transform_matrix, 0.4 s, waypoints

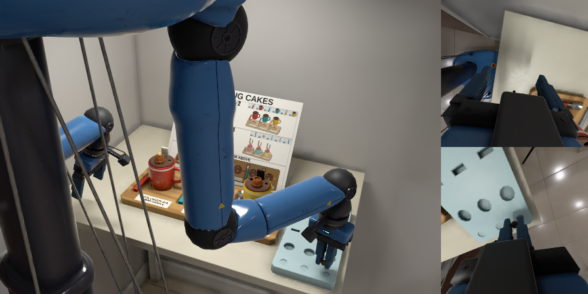R 377 -363 61, 0 -1 -100, -5 -100 1, 13. L 216 293 102, -7 27 -96, 97 24 0, 94. Base. Camera -432 -582 843, 72 47 -51, 56 -83 3
right matrix: 0.999 -0.052 0.002 0.377 -0.052 -0.999 -0.006 -0.363 0.003 0.006 -1.000 0.061; gripper: 0.013
left matrix: -0.234 0.970 -0.070 0.216 0.930 0.244 0.273 0.293 0.282 -0.001 -0.959 0.102; gripper: 0.094
base: 0.000 0.000 0.000

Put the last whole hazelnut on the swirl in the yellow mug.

right matrix: 0.999 -0.043 0.005 0.428 -0.043 -0.999 0.002 -0.237 0.005 -0.002 -1.000 0.121; gripper: 0.010
left matrix: -0.234 0.970 -0.070 0.217 0.931 0.244 0.273 0.293 0.282 -0.001 -0.960 0.102
